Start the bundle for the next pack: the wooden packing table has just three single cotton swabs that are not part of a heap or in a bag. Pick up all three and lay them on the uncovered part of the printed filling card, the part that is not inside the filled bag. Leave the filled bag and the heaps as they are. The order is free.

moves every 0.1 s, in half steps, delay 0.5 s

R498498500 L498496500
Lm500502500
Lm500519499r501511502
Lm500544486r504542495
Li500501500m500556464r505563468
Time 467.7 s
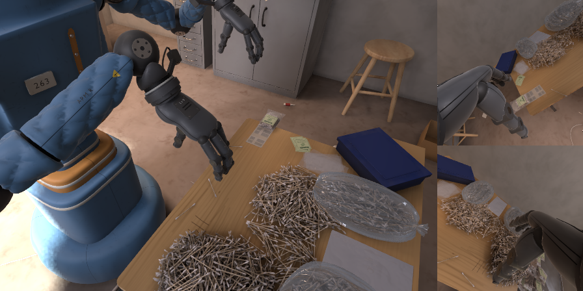C545 R491601344500600500587500450096t517487622i529606624m506607625r482607621e416575303 L514597448500600500413500550096t517513622i529394623m506393625r482393621e461596513

Lm500543457r504553450
Lm500520468r501526455
hold
Lm500502493r500501493
Li500501501m500500495r500499495
R492496495 L496502494500502500500t500494502i499511502r500499496
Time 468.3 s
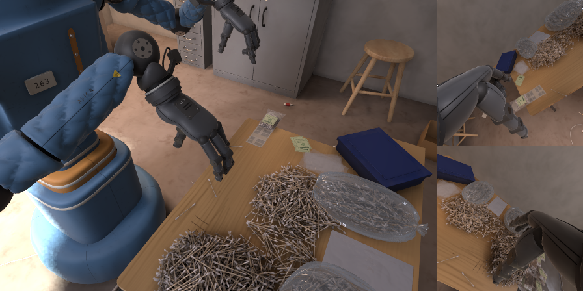C545 R491601344500600500587500450096t517487622i529606624m506607625r482607621e416575303 L514597448499600500413500550073t517513622i529395624m506451593r487455594e461596513

R487496487 L497510486500506500500t500489502i498517500
R480498478 L498520476500510498500t500488502i499514499
R472498470 L496530468500512498500t500489500i499510493
R463498459 L497538464500512500500t500490494i499510486
R454498448 L499542464500510500500t500491491i499511486
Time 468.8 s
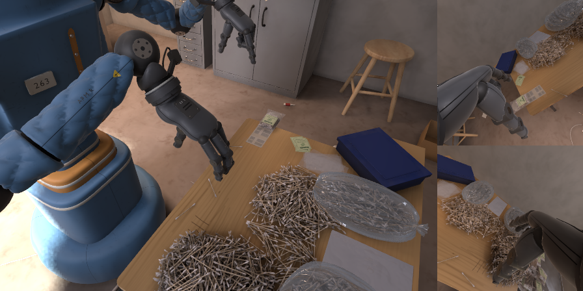C545 R491601344500600500587500450096t517487622i529606624m506607625r482607621e415575303 L514598447499600500414499550069t517512622i529398624m506456575r487460568e461596512

R446498440 L499544464500510500500t500489485i499509491
R441496433e432498447 L497548466500512500500t500489488i500503497
R437496429e424494448 L497550466500512498500t500491492i500503499
R435498427e417496452 L497552466498510498500t500497501i499506498m500500499r500500499
R437498427e415494457 L498552468498510500500t500500499i500501500m500501500r500501500
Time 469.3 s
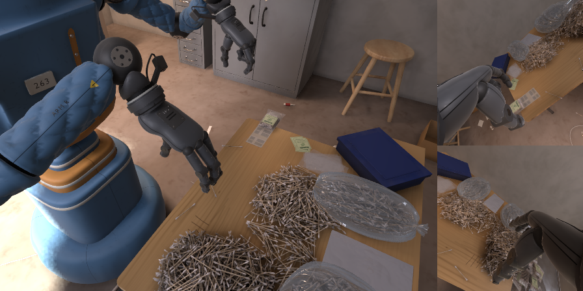C545 R482601334500600500587500450096t517487622i529606623m506607625r482607621e406577295 L514607439500600500419500559038t517493620i527421612m506456575r487460567e461600510

R437498429e413490463 L498554470500512500500t500498499i500502500r500501500
R441496433 L498552472500512498500t500498498i500498501r500500501
R446498440 L498554472500512500500
R454498448 L500556474500510500500m500499500
R463498459 L500556476500510500500
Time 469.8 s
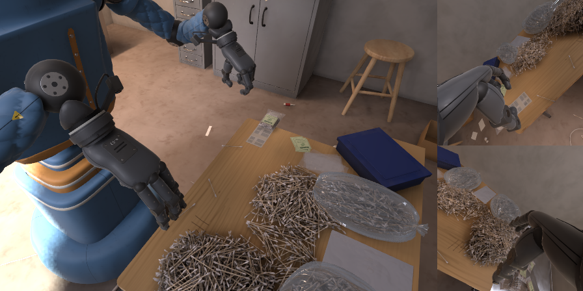C545 R466601315500600500587500450096t517487622i529606623m506607625r482607621e384576281 L514622429500600500426500567024t517483610i526429608m506456575r487460566e458606505

R472498470 L498556478500512500500
R480498478 L500556478498512498500
R487496487 L500556480498510498500
L499554484500510500500
L499548488500510500500
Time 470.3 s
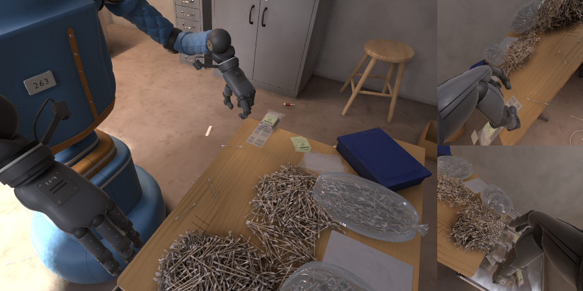C545 R452601299500600500587500450096t517487622i529606623m506607625r482607621e364573275 L514638421499600501434499575023t517481608i526427609m506456575r487460567e456610501

L499542492500512500500
L498532496500512500500
L498522498498510498500
L498512500
L498504502500502500500
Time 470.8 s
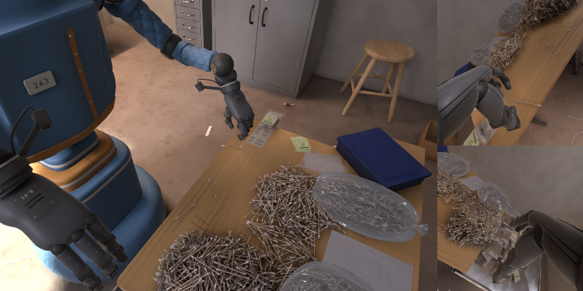C545 R449601296500600500587500450096t517487622i529606623m506607625r482607621e359571274 L514654416500600500442500582023t517481608i526427609m506456575r487460567e454614497

hold
hold
hold
hold
L498494500
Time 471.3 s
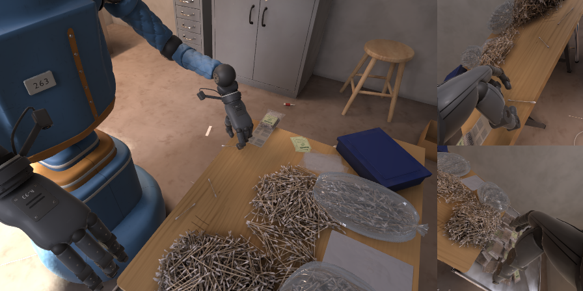C545 R450601296500600500587500450096t517487622i529606623m506607625r482607621e359571274 L514660415500600500448500586023t517481608i526427609m506456575r487460567e454614497

R498496502
hold
L500496502
hold
Lt500499500i500501500
L498500502t500494500i499506500
L498504502t500489500i499511500
L500508502t501495499i500504499m500500499r500500498
